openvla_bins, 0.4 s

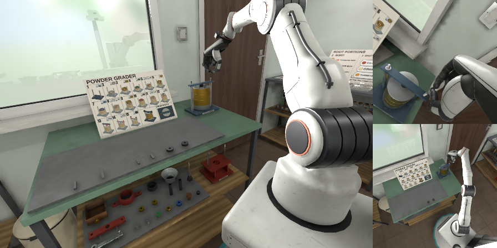R 153 -312 1031, 3 89 45, -61 -34 72, 0, tips 24 52 155, 26 81 157, 10 62 95, -14 59 85, -31 57 77. Base. Camera 392, -6 -90 -43

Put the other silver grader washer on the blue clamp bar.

128 143 133 128 128 128 0 128 128 128 128 128 128 128 128 128 128 128 128 128 128 128 128 128 128
